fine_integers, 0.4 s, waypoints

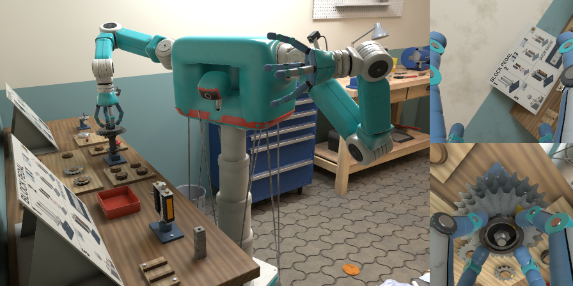R 276 -397 1019, 1 -1 -100, 37 93 0, 42, tips 0 -27 123, 28 0 123, 0 28 123, -28 0 123. L 371 368 1286, 63 -78 -7, -78 -62 -5, 126, tips 0 73 123, 73 0 123, 0 -73 123, -73 0 123. Base. Camera 1057 740 1397, -74 -58 -34, -61 79 -2
27628,-39659,101930,5829,30796,-80,4153,0,-2699,12335,2772,0,12277,0,2795,12333,-2806,0,12304,37099,36756,128579,17500,-8858,16670,12610,0,7271,12312,7279,0,12308,0,-7281,12308,-7280,0,12308,0,0,0

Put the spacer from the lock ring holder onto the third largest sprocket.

27573,-39777,101888,5823,30793,-79,2672,0,-2341,12260,2637,0,12294,0,2352,12264,-2501,0,12221,37083,36758,128582,17497,-8857,16676,12610,0,7274,12311,7282,0,12307,0,-7282,12307,-7282,0,12307,-2,-4,1
